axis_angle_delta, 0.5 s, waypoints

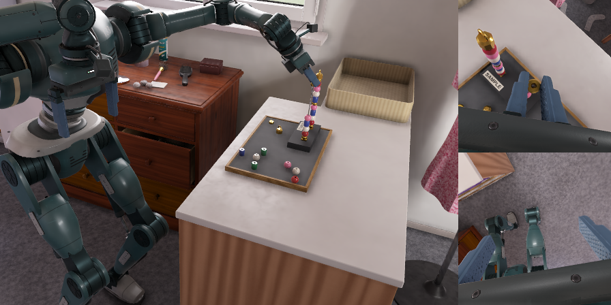R 363 -205 302, 0 0 -100, 0 -100 0, 110. L 557 464 237, 45 46 -76, 72 -70 1, 16. Base. Camera 991 -664 685, -46 72 -52, 82 56 5

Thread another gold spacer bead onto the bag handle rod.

right position: 0.0 0.0 0.0
left position: 0.1 -0.1 -5.0; rotation: 0.28 -0.46 0.84 0.1; gripper: 0.0
base: 0.0 0.0 0.0
